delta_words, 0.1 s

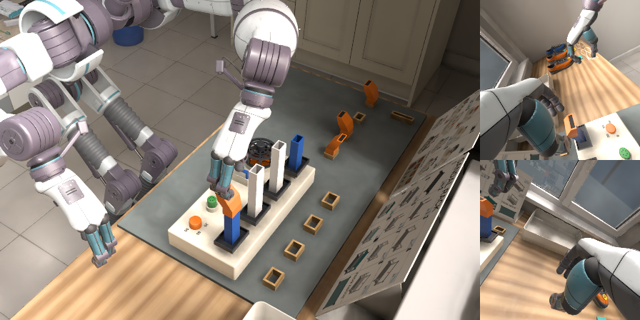R -280 842 665, -1 100 0, 67 0 -75, 45, tips 22 26 153, 30 90 155, 6 91 155. L -8 787 800, 1 100 5, 41 -5 91, 55, tips 22 -20 153, 34 -96 155, 9 -95 154. Base. Camera 1077, 1 68 73, 100 -1 0

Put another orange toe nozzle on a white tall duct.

R right 1 up 1 open 1t500500500i500500500 L right 15 up 3 away 17 ccw 10t500501500i500499500m500501500 B500500500
